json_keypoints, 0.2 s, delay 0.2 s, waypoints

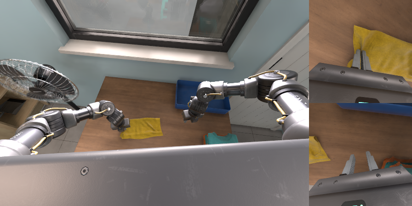R 388 -237 101, 0 1 -100, 13 -99 -1, 33. L 383 192 14, 1 -1 -100, 11 -99 1, 4. Base. Camera 114 -4 855, 48 -3 -88, -6 -100 0
{"right": {"points": [388.1, -237.8, 221.3, 384.0, -210.4, 101.5, 391.1, -263.2, 101.1]}, "left": {"points": [382.3, 192.6, 133.7, 384.5, 179.8, 13.8, 381.8, 204.1, 13.7]}, "base": [0.0, 0.0, 0.000]}

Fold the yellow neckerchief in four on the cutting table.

{"right": {"points": [389.1, -237.0, 221.7, 384.7, -209.6, 102.0, 392.2, -262.5, 101.5]}, "left": {"points": [383.0, 194.0, 130.2, 384.1, 183.6, 10.2, 381.8, 203.5, 10.2]}}
